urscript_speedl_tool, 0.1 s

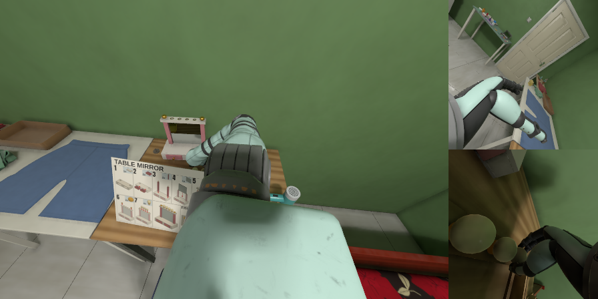R 16 677 496, 47 82 -33, 58 0 82, 29, tips 13 17 105, 18 59 106, 4 57 106. L -405 358 -122, -32 -1 95, 91 -29 31, 81, tips 13 10 103, 18 -89 104, 3 -89 105. Base. Head -80 45. Camera 721, 3 71 71, 100 -5 0

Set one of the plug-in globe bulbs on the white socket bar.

speedl(in_tool([0.000, 0.000, 0.000, 0.00, 0.00, 0.00]), a=5) # right
rq_move(220) # right
set_thumb([0.005, 0.021, -0.005]) # right
set_index([-0.002, -0.014, 0.000]) # right
set_middle([0.000, 0.000, 0.000]) # right
speedl(in_tool([0.000, 0.000, 0.000, 0.00, 0.00, 0.00]), a=5) # left
rq_move(0) # left
set_thumb([0.000, 0.000, 0.000]) # left
set_index([0.000, 0.000, 0.000]) # left
set_middle([0.000, 0.000, 0.000]) # left
set_base([0.000, 0.000, 0.00])
set_head([0.00, 0.00])
